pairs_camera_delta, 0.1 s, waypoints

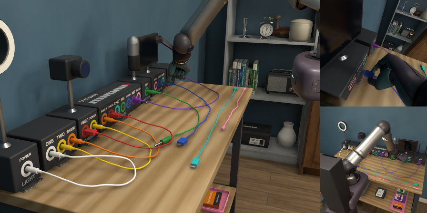R 39 -102 1391, -36 82 44, 37 -31 88, 6, tips 16 32 124, 15 62 125, 7 45 63, -10 43 56, -22 42 51. Base. Camera 1196, 0 -95 -32

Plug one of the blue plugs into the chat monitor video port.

position x=-2 y=+1 z=+0 rotation rx=-0.5 ry=+1.3 rz=+0.9 grip=-6 thumb thumb_x=+1 thumb_y=+13 thumb_z=-4 index index_x=+2 index_y=-12 index_z=-4 middle middle_x=+0 middle_y=+0 middle_z=+0 ring ring_x=+0 ring_y=+0 ring_z=+0 little little_x=+1 little_y=-1 little_z=+1 | base forward=+0 left=+0 turn_left=+0.0
